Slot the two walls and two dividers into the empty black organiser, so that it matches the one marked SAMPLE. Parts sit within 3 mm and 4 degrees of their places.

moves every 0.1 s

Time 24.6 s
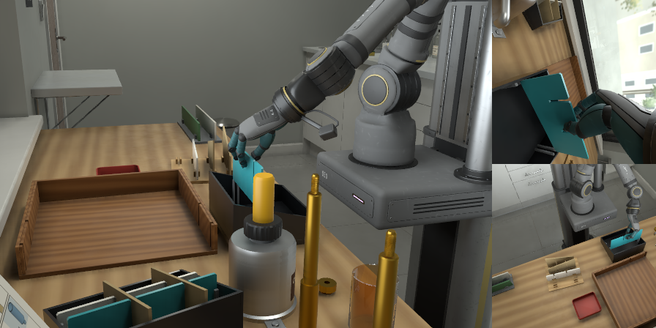C517 R499565470482587545405495470000t512534604i517545605m503546605e586480496

R499504502
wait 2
R499499502
R499494502
R499491502
R499490501
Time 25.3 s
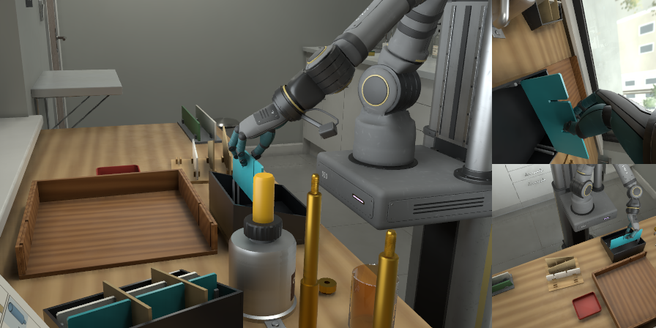C517 R499564470482587545405495470000t513534605i517545605m503546605e586479497

R499491501
hold
hold
hold
hold
R500499500502500500500
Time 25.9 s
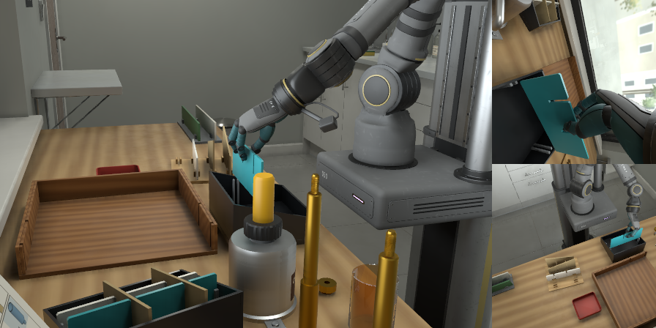C517 R499562470482587545405495470000t513534605i517545605m503546605e585478499

R500499499503500501500
R500498499505500501500
R499499499505500501500
R499502499
R499505500
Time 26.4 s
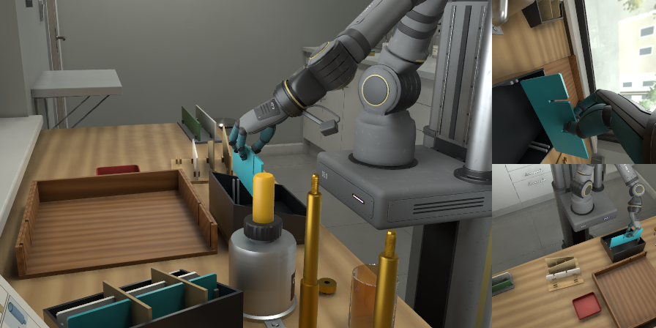C517 R499562470481584550405496470000t513534605i517545605m503546605e586480496

R500506498t502513495i500493498m500497500
R500505498
R499505500497500499500
R498506503494500499500
R498507505494500499500
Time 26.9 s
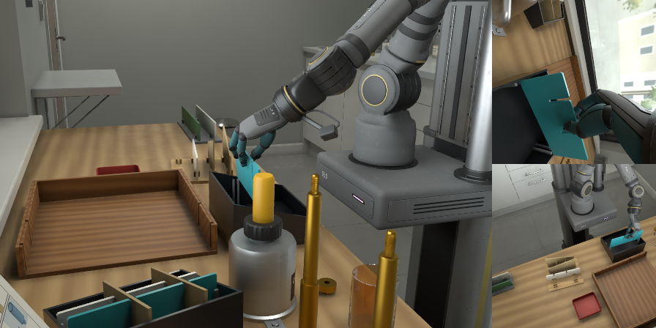C517 R499564470481586548405496470000t513534604i518546606m503547606e586480495

R499506504496500499500
R499505502i499492497m501496498
hold
hold
hold
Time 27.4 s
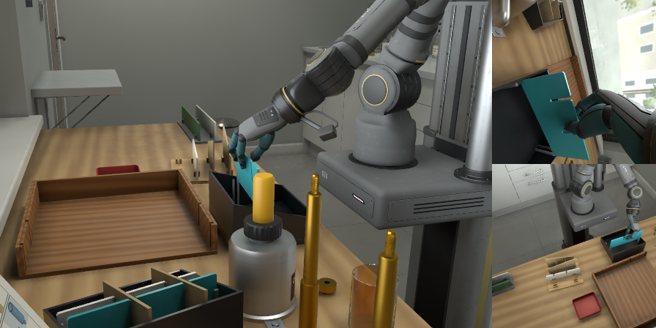C517 R499565470482587545405495470000t512535604i518546606m504547606e586480495

R499498502
R500494502
R499494502t503511496m500495497
R500495501
R499497501
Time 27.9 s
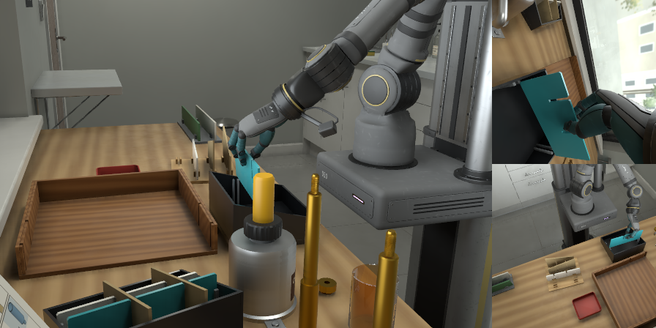C517 R499564470482587545405496470000t513535604i518546606m503547606e586479497

hold
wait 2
R499496500
R499493500
R499493500
R499495501
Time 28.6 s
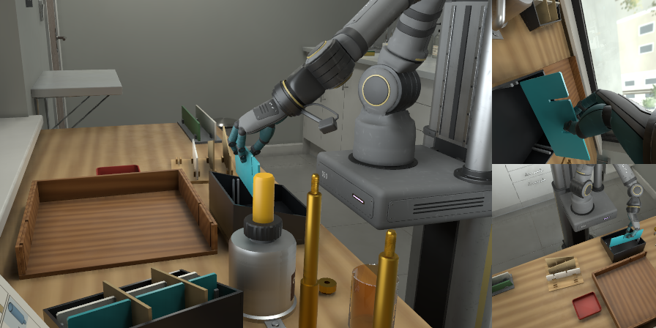C517 R499562470482587545405496470000t513535604i518546606m503547606e585479498

hold
hold
hold
R501500501500499502500
R503500501500497504500
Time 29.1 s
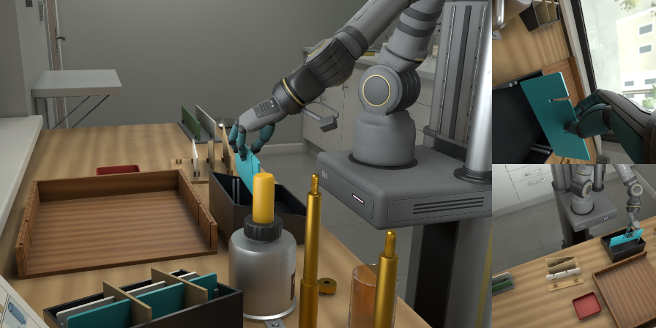C517 R499561470481587545405495470000t513535604i518546606m503547606e586479499

R504501501501496506500
R504501501501496506500
R502504501t503511496i499491496
R501506500e503503495
R500506499
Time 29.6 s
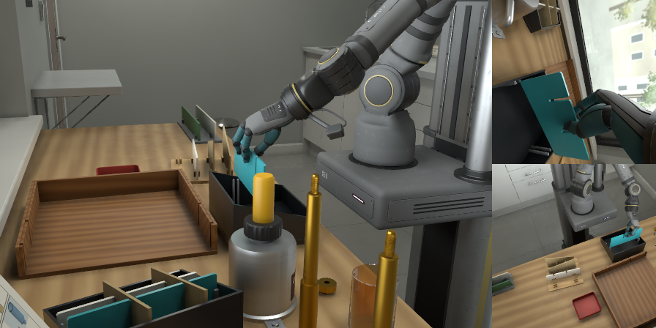C517 R501563470474585545407489466000t513534604i519546606m503547605e591481497

R500505498499500500500
R499505500496500499500
R498507503494500498500
R498507505494500498500
R498506504
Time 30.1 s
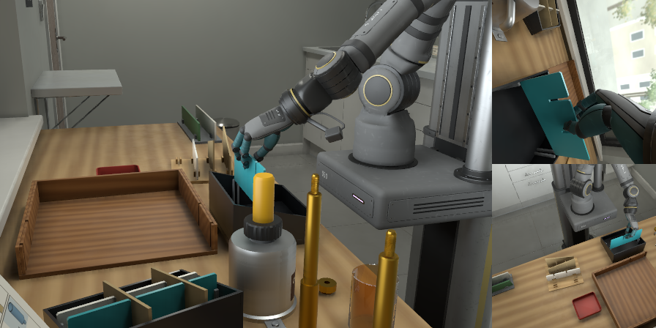C517 R500565471475588541406489467000t513534604i519546606m503547605e590481496

R499504502
hold
hold
hold
R499509501
R499519501501500500500e500509482
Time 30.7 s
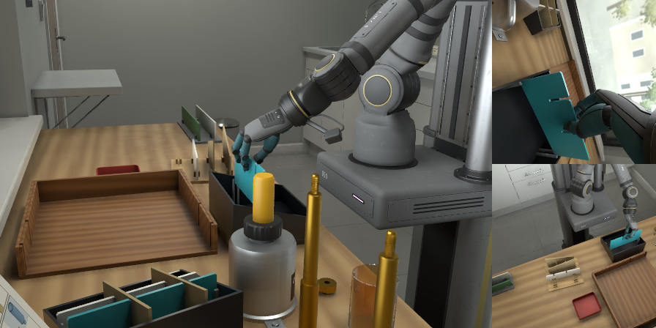C517 R500567471475588540406489467000t513534604i519546606m503547605e591481495

R499528500e502515472
R499531500e503519469
R499527501501500500500e503518473
R499520501e502514481
R499511501e501508489
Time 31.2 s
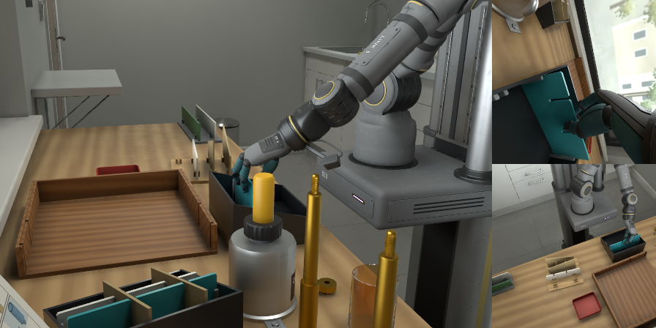C517 R500578471475587542406489467000t513534604i519546606m503547605e592488484

R499505501e501504495
R500502501e501502498
Re500501499
hold
hold
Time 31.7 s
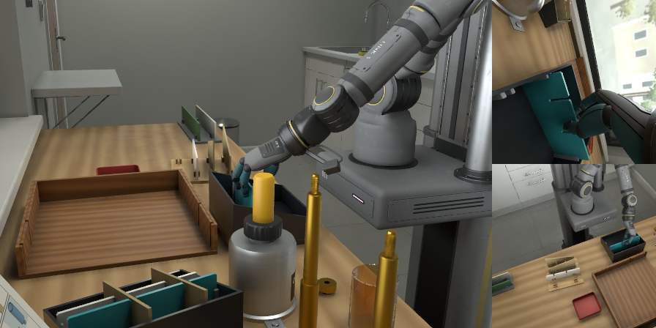C517 R500579471475587542406489467000t513534604i519546606m503547605e592489483

hold
Rt502508498i499493498
Rt501503499i499498499m500499499
Rt500499500i500501500m500501500
Ri500501500m500502500
Rt500498500i500502500m500502500
Rt500498500i500502500m500503500
Rt500494500i500505500m500505500
Rt500493500i500506500m500505500
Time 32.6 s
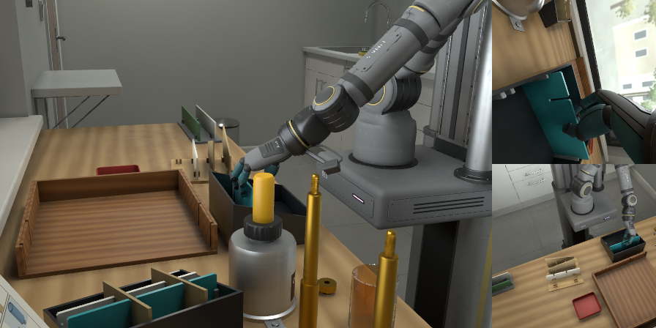C517 R500579471475587542406489467009t513529605i518551606m503552605e592489483

hold
hold
Ri499501500
hold
R499498500
R499489500
